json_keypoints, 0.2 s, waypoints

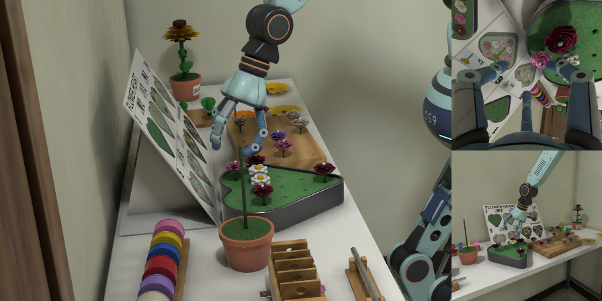R 620 83 905, 45 7 -89, -22 97 -4, 71, tips 0 -44 146, 38 22 147, -38 22 147. Base. Camera 1031 1393 1442, -28 -89 -37, -94 33 -8
{"arm": {"points": [565.7, 74.8, 1011.4, 630.1, 38.7, 906.3, 609.7, 127.8, 903.0], "thumb": [0.0, -43.7, 146.5], "index": [38.1, 22.1, 146.7], "middle": [-37.8, 21.7, 146.6]}, "base": [0.0, 0.0, 0.000]}

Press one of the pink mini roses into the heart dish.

{"arm": {"points": [554.8, 70.1, 1006.1, 635.2, 35.1, 912.2, 616.2, 124.6, 907.2], "thumb": [0.0, -43.9, 147.0], "index": [38.7, 22.6, 146.7], "middle": [-38.0, 21.4, 146.5]}, "base": [-0.7, -0.2, 0.000]}
